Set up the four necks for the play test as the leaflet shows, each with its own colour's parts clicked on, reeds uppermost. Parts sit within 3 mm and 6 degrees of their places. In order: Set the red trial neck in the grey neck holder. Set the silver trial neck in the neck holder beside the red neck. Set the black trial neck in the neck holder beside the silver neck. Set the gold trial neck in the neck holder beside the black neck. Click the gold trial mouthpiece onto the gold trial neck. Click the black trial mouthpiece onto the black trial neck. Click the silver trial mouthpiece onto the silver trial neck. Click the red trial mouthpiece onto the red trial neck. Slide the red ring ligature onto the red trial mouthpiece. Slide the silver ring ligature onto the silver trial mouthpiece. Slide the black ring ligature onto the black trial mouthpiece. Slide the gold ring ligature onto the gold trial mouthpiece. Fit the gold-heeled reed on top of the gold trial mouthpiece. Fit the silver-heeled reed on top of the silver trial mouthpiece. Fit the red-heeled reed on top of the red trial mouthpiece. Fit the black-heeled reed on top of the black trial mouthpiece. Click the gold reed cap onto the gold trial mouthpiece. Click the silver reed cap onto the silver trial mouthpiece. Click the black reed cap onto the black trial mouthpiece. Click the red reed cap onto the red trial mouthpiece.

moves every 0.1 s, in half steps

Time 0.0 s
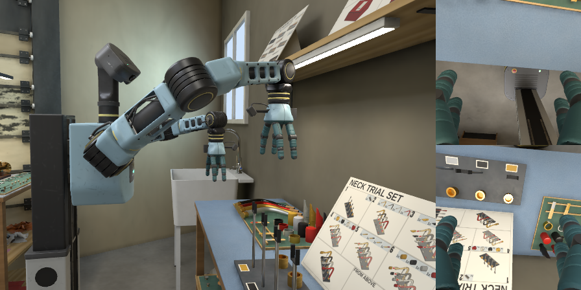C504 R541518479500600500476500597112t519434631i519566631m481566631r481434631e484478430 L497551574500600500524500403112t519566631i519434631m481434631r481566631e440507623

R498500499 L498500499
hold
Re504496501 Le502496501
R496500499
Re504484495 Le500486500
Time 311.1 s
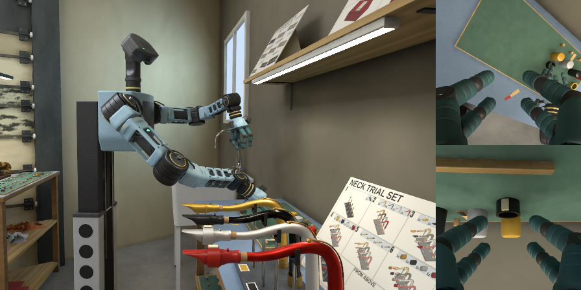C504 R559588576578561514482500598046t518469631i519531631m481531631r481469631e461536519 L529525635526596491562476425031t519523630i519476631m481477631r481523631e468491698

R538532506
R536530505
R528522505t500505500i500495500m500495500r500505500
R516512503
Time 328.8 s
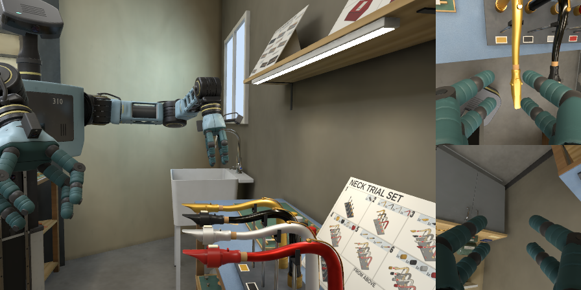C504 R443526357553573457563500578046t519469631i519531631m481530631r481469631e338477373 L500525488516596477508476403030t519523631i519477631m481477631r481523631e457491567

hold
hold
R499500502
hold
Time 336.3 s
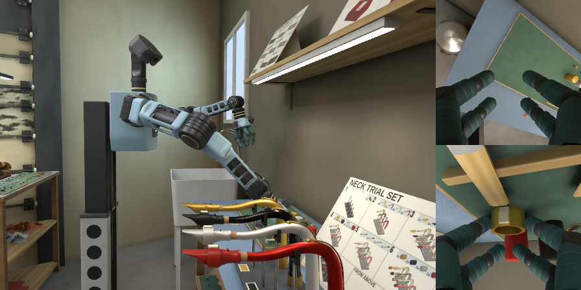C504 R570595531568573494508500600031t519477630i519523631m481513627r481489627e483505503 L536525670526596490561476424030t519523631i519477631m481477631r481523631e456491711

R497496501t500540475i500446454m500465468r500534468 L503500497t500502500i500498500m500498500r500502500
R497478501t500541474i500444451m500464466r500535467 L526510483
R497456501i500444450 L559524467m500498500
R495426503504502499500 L592538450498500499500
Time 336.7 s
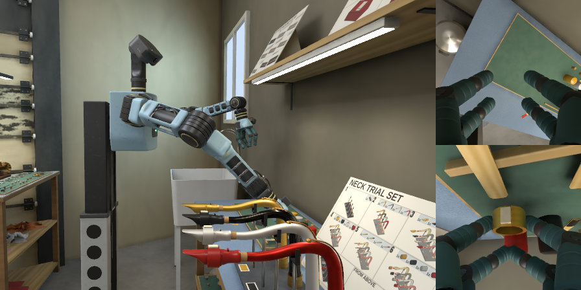C504 R570592531568573494508500600029t519479629i519523631m481505624r481496624e482503502 L540527668525596489561476424034t519525631i519475631m481476631r481525631e460491707

R489404509508504501500 L610544439
R469398532523514501500 L611544437499498497500
R447402559537526502500e476460463 L594538444
R426416586552538502500e476478469 L560524465
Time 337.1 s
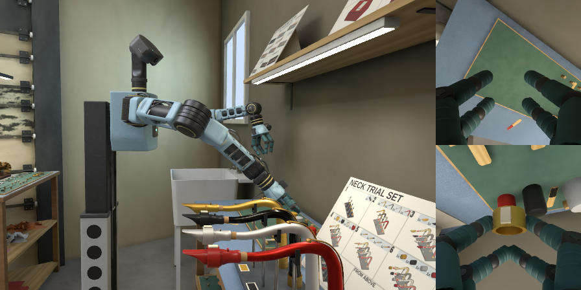C504 R566576536567574497516489598029t519479629i519523631m481505625r481496624e479495495 L559535658525596488561475425034t519525631i519475631m481475631r481525631e473492690

R413428602562546503500e480492477
R408436615570550506500e486504485
R410440622575554509500e497506497
R416442624577556514500
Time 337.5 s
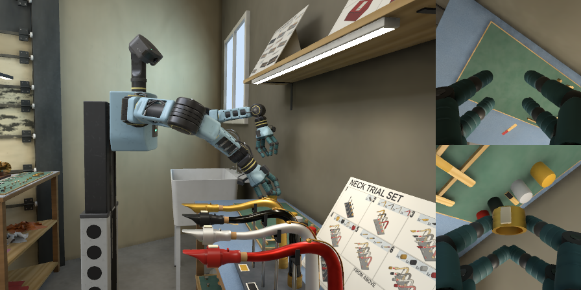C504 R551564554566575507542455579029t519479629i519523631m481505625r481496624e475494491 L563536656526596489561475425034t519525631i519475631m481475631r481525631e476492686

R420442624579558517500
R425442621579558521500
R428444620578558525500
R433444617577558529500e527514534
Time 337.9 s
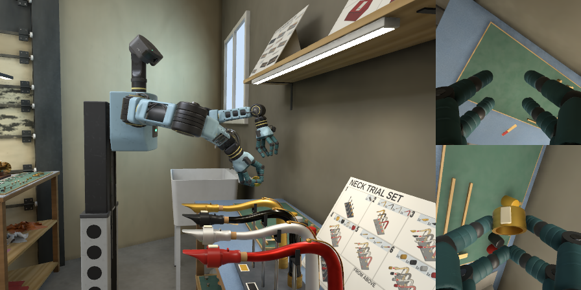C504 R540556573563576518566436539029t519479629i519523631m481505625r481496624e478497494 L563536656526596489561475425034t519525631i519475631m481475631r481525631e476493686

R440446613576556531500
R448446609575556535500
R454448605574556538500
R461450601573556542500
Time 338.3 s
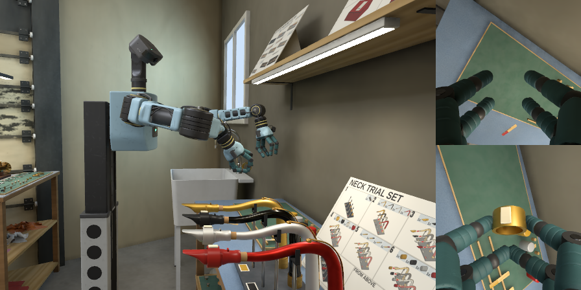C504 R529545595556576534583448479029t519479629i519523631m481505625r481496624e483500501 L563536656526596489561475425034t519525631i519475631m481475631r481525631e476492686

R469452597569556545500e525526552
R481456593569554547500e521526551
R490458589566552549500
R500466578559548546500
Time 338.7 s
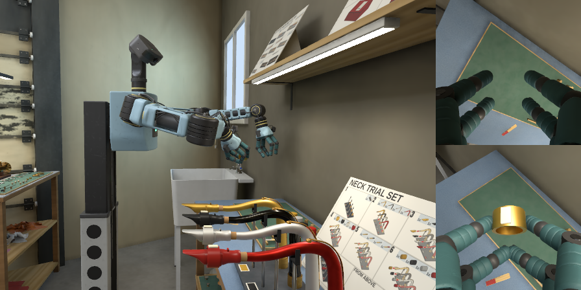C504 R525538612548574548578489438029t519479629i519523631m481505625r481496624e487505511 L563536656526596489561475425034t519525631i519475631m481475631r481525631e476492686

R507472563550540541500
R506484540531526527500
hold
hold
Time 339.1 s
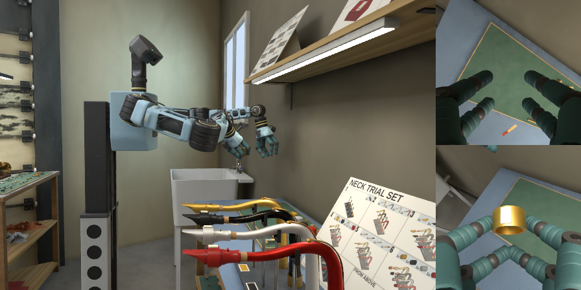C504 R526534621544571555565518426029t519479629i519523631m481505625r481496624e488509516 L563536656526596489561475425034t519525631i519475631m481475631r481525631e476492686

hold
R496498499
hold
Rt499540476i501444449
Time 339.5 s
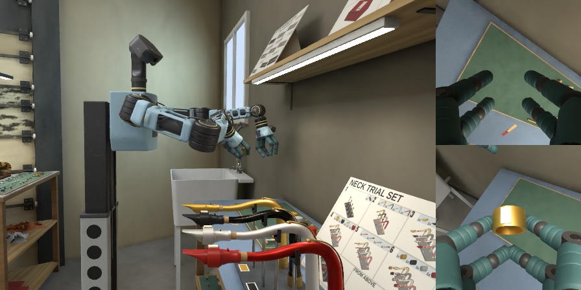C504 R526534621544571555564518426029t519479629i519523631m481505625r481496624e488509516 L563536656526596489561475425034t519525631i519475631m481475631r481525631e476492686

L496498499
R497498497 L495498496
hold
hold
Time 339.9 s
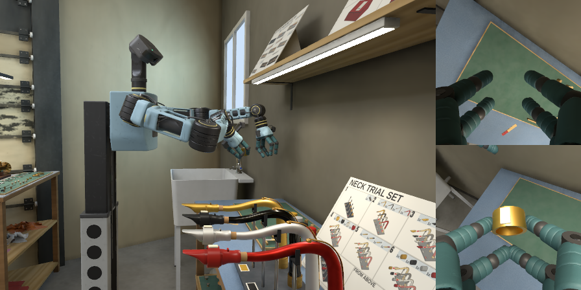C504 R526534621544571555564518426029t518479629i519523631m481505625r481496624e488509516 L563536655526596489561475425034t519525631i519475631m481475631r481525631e476492686

hold
R498498499
hold
B499498498
B496492492
B492483483
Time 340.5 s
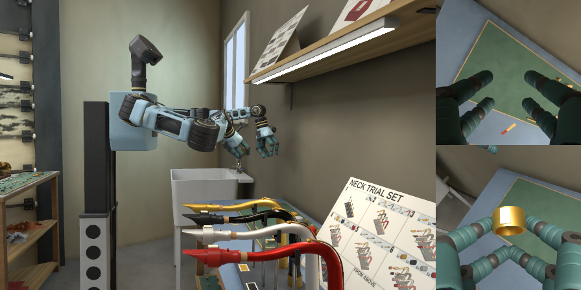C504 R526534618544571554563518425029t518479629i519523631m481505625r481496624e487509514 L563537652526596488560474424034t519525631i519475631m481475631r481525631e476492684

B487473474
B482464466
B478457459
B474451453
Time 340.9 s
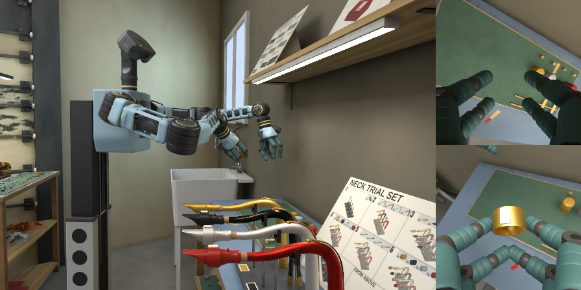C504 R521534587550571550555518418029t518479629i519523631m481505625r481496624e472509491 L561536617525596486551475418034t519525631i519475631m481475631r481525631e478492662

B471446448
B469442444
B468439441
B467438439
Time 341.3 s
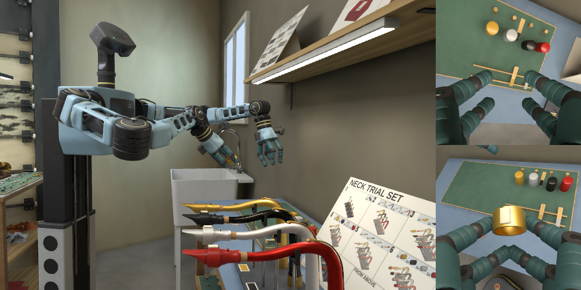C504 R506534542558571540540518410029t518479629i519523631m481505625r481496624e444509457 L551536565522596482537474411034t519525631i519475631m481475631r481525631e477492624

B467439440
B468441442
L496498505 B469443445
B472448449
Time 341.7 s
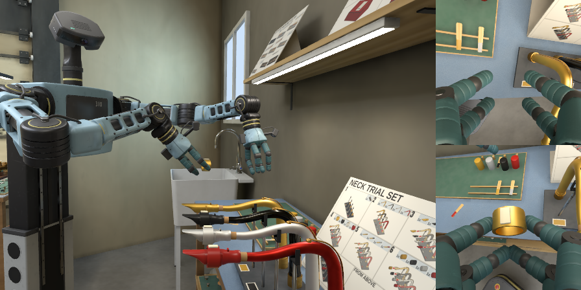C504 R483534499564571530525519405029t518479629i519523631m481505625r481496624e408509425 L532536514519596479522475406034t519525631i519475631m481475631r481525631e469492584

B476453454
B480460461
B483468469
B488477477
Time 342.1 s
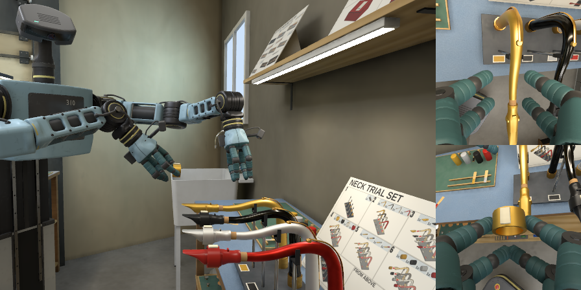C504 R466534473567571523514519403029t518479629i519523631m481505625r481496624e380509408 L515536483516596477511475404034t519525631i519475631m481475631r481525631e459492558

Rt501540476i500445448 B493485486
hold
hold
hold
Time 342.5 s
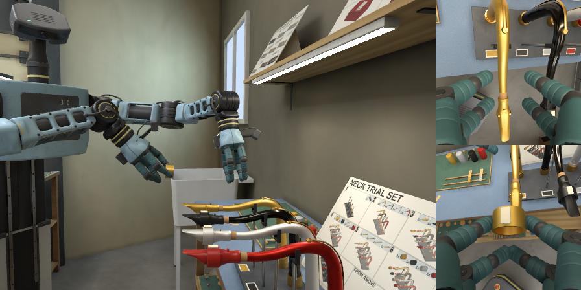C504 R463534471567571522513518403029t519478629i519523630m481505625r481496624e374509405 L513536480516596476510475404034t519525631i519475631m481475631r481525631e457493553

hold
hold
hold
hold
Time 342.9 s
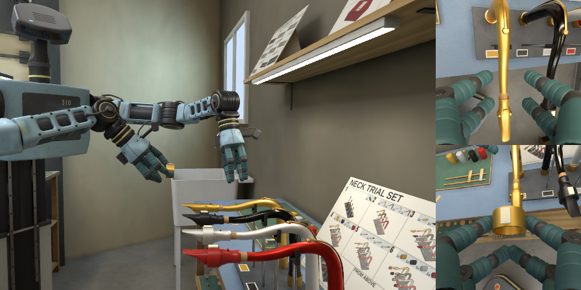C504 R463534471567571522513518403029t519478629i519523630m481505625r481496624e374509405 L513536480516596476510475404034t519525631i519475631m481475631r481525631e457492553

hold
hold
hold
hold
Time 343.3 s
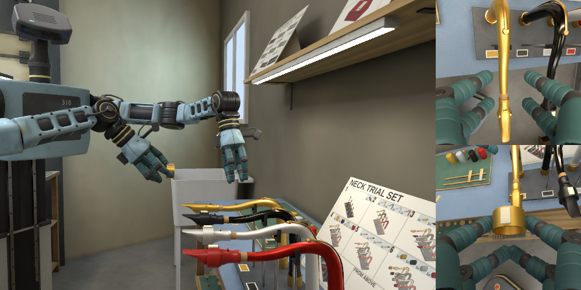C504 R463534471567571522513518403029t519478629i519523630m481505625r481496624e374509405 L513536480516596476510475404034t519525631i519475631m481475631r481525631e457492553

hold
R499524502 L492530498t500499500
R501554503500502500500 L491562495503502499500t500489497i500517495m500517495r500483495
R505586504498504499500 L492586491t500497500i500503500m500503500r500497500
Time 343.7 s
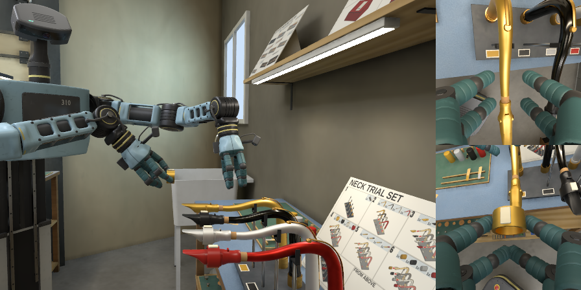C504 R464539471567571522512518402029t519478629i519523630m481505625r481496624e374511405 L513542479516596477509475404023t519520630i519481629m481481630r481519629e457494553

R505600504498506499500 L497586491t500486496i500523492m500523492r500477492
R505598504e494540517 L501574490500502500500t500503502i500495502m500494502r500505502
R503586505500504500500e495532515 L501556490
R499554504 L500534494
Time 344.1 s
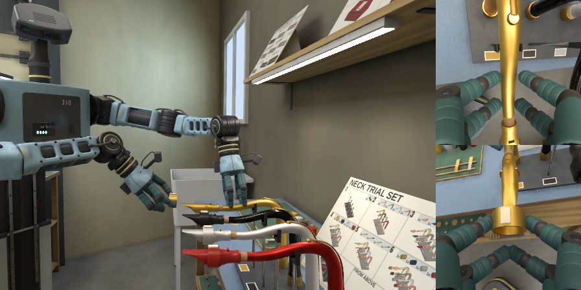C504 R465556472567571519509518402029t519478629i519523630m481505625r481496624e372518408 L513555477515596477508476403022t519520631i519482630m481482630r481518630e456500550

R497526501
hold
R497500501 Lm500499500
hold
Lt500495500i500504500m500505500r500495500
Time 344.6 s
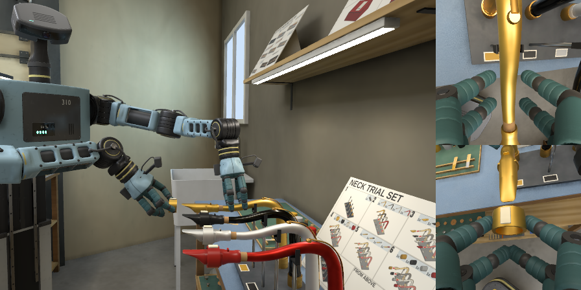C504 R465558472568571519509518402029t519478629i519523630m481505625r481496624e372519409 L513556477515596477508476403027t519522631i519479631m481478631r481521631e455500549

hold
Lt500494500i500505500
Lt500494500i500504500m500505500r500495500
Lt500494500i500504500m500505500r500495500
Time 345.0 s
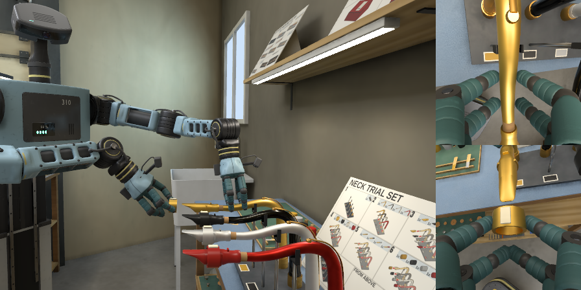C504 R465558472568571519509518402029t519478629i519523630m481505625r481496624e372519409 L513556477515596477508475403017t519516631i519483631m481483631r481516631e455500549

Lt500499500i500499500m500505500
Lm500500499r500498500
Rt500539477i500445447 Lt500486493i500520491m500520491r500482491
R500500500 Lt500473485i500537478m500536477r500465478
R516500503 Lt500466477i500546464m500546463r500456463
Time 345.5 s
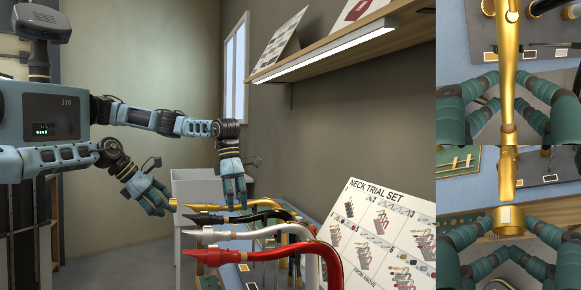C504 R465558472568571519509518402029t519478629i519523630m481505625r481496624e372519409 L513556477515596477508476403013t519513631i519484630m481485631r481513630e455500549

R534500507 Lt500467479i500545466m500545464r500457465
R548502509
R552502508498500499500
R553504506 L495496503
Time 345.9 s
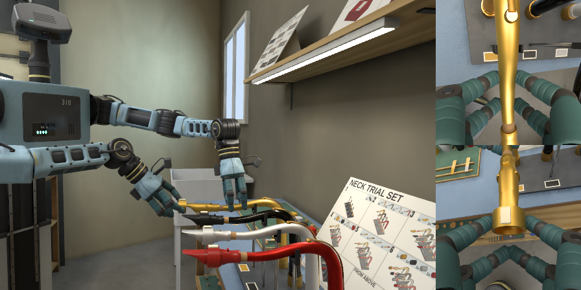C504 R473558473567571519509518402029t519478629i519523630m481505625r481496624e377519412 L513556477515596477508476403012t519513630i519485630m481486630r481512630e455500549

R551504506
R546502506 L493496502
R542502507e531490527
R530500505 L491496501
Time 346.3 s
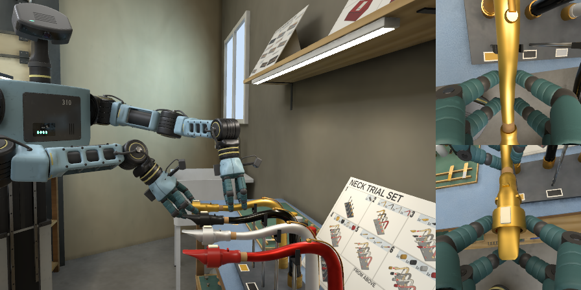C504 R481559474567572519509517402029t519478629i519523630m481505625r481496624e382518418 L513556477515596477508476403012t519513630i519485630m481486630r481512630e456500549

R520498502 L489496501
R512498502 L487496500
R512498502 L485496501
R516498503 L483498501500500500500
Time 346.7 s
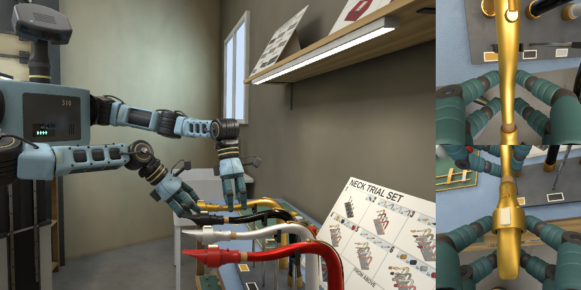C504 R484560474567571519509517402028t519478629i519523630m481505625r481496624e384517419 L513556477516596477508476403012t519513630i519485630m481486630r481512630e456501550

R518498504t500541474i500445451 L481498500
hold
R514498502
hold
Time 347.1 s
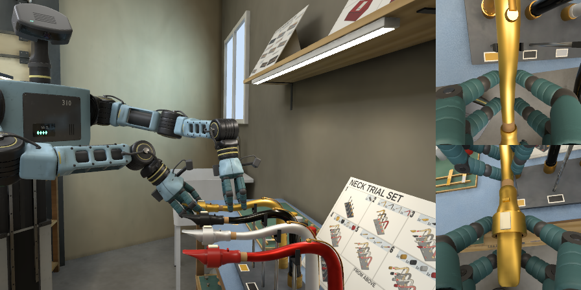C504 R485560474567571519509517402028t518479629i519523630m481505625r481496624e385517420 L513556477516596477508476403011t520513630i519485630m481486630r481512630e456501550

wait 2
R497498501t500533483i500452468m500470476r500529477 L491496501t499474486i500536477m500536476r500465476
R489498501t500512496i500480493m500488493r500511493 L497496501t500491496i500514494m500514494r500487494
R487498500t500499500i500501500m500501500r500499500 L499496502t500501500i500499500m500499500r500501500
R485498500t500497500i500503500m500503500r500497500 L497492503t500503500i500497500m500497500r500503500
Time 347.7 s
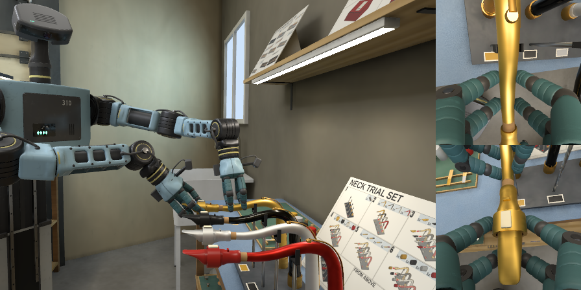C504 R485559474568571519509517402031t518478629i519525631m481506625r481495625e385518420 L513556477516596477508476403014t519514631i519484630m481485631r481514630e456501549

R466496495t500495500i500504499m500504500r500496500 L496476507t500504500i500495500m500495500r500505500
R440496491t500491501i500507500m500516504r500483504 L493454510t500508500i500492500m500493500r500509500
R413494489t500490501i500507500m500518505r500480505 L489428513t500508500i500494500
R399488488t500502502i500496501m500512506r500487506e444502446 L492410518t499505500i500497500r500505500
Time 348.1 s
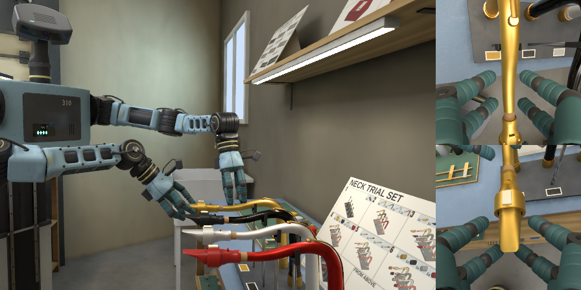C504 R479559473568571519509517402043t518471630i519530631m481514627r481487626e380519415 L513552478516596477508476403025t519520631i519478631m481480631r481520631e456498552

R398470484501504504500t500504501i500496501m500505503 L499412535
R403450475500506513500i500495500r500499502 L509426556
R408430460500514525500t500505500i500495500 L519450584
R411420444498522537500t500510498i500485496m500485496r500514496 L526472603
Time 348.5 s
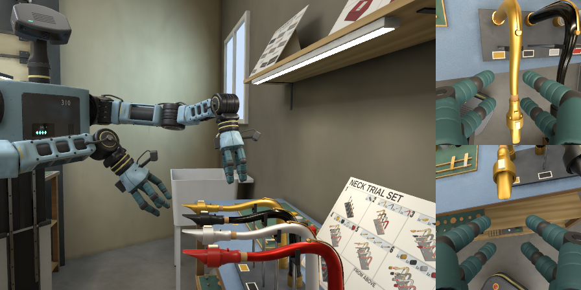C504 R462553470566573517506518402038t518473631i519527631m481523631r481477631e371516406 L513538484516596477508476403031t518523631i519477631m481477631r481523631e458493559

R423418425497532554500t500504500i500496500m500499500r500501500e501432471 L527486605
R445422411498538566500t500512496i500482494m500483494r500517494 L522494593
R491438405497542575500t500497501i500504502m500507502r500493502 L514496561
R536456407498544577500
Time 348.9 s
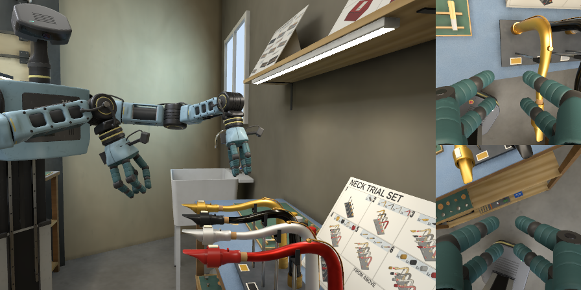C504 R450541456542590506482515403016t518483629i519515629m481514629r481486629e373505402 L518535502516596477508475403031t518523631i519477631m481477631r481523631e457493571

R576478421498540571500i500509503r500490503
R590494441498534558500i500505501
R565500466499522535500m500502500
R532498485
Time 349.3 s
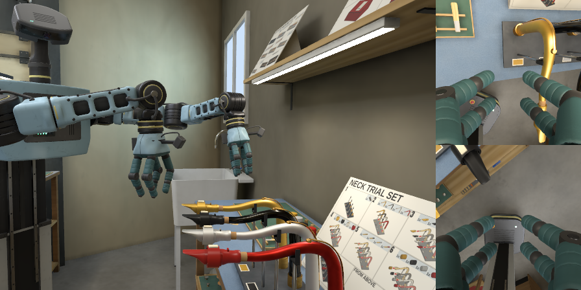C504 R462538443504600501457502410029t518477631i519522631m481522631r481478631e390497417 L519535503516596477508476403031t518523631i519477631m481477631r481523631e457493571

hold
R495496496498500499500
hold
hold
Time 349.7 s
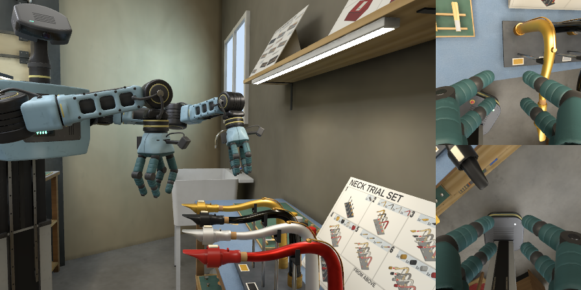C504 R464537442500600500455500411030t518477631i519523631m481523631r481478631e392496419 L518535504516596477508476403031t518523631i519477631m481477631r481523631e457493571

hold
R497500501
B502501503
B508505511
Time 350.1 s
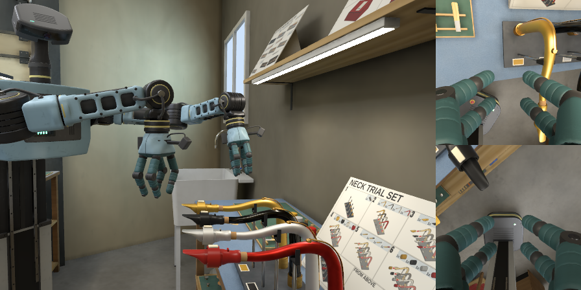C504 R464538442500600500455500411030t518477631i519523631m481523631r481478631e392496419 L519535504516596477508476403031t518523631i519477631m481477631r481523631e457493572

B516511523
B525516536
B532521547
B538526556
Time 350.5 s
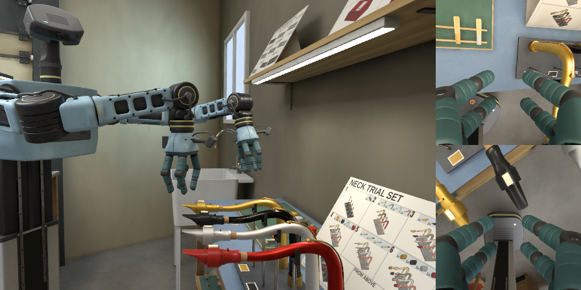C504 R482538455500600500464500407030t518477631i519523631m481523631r481478631e413496426 L530535521518596479517476404031t518523631i519477631m481477631r481523631e463493583

B543531563
B546533568
B547534571
B548534572
